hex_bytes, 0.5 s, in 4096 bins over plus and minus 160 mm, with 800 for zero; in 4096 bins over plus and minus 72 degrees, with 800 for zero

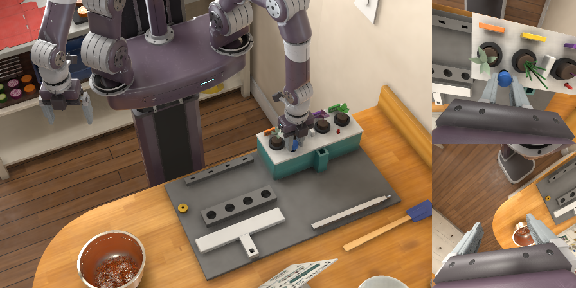R -444 1148 1051, 0 100 0, 100 0 -4, 94. L 171 1382 1130, 0 100 -1, 92 0 40, 28. Base. Camera 1519, -4 77 64, 100 5 0

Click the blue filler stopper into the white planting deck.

8047FC8008008008000008097F584080381680ECF1800800800
